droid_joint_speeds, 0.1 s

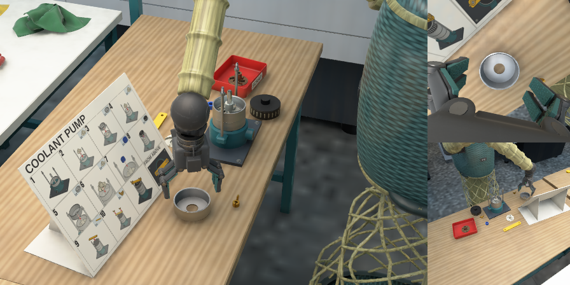R joints 116 -7 54 105 -69 -49 -25, 546 239 70, 1 0 -100, -87 -50 -1, 112. Torso joints 656. Camera 122 1357 1131, 25 -75 -61, -95 -31 0

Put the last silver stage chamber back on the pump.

[-0.05, -0.05, -0.06, -0.02, -0.04, 0.06, 0.03, 0.00, -0.002]
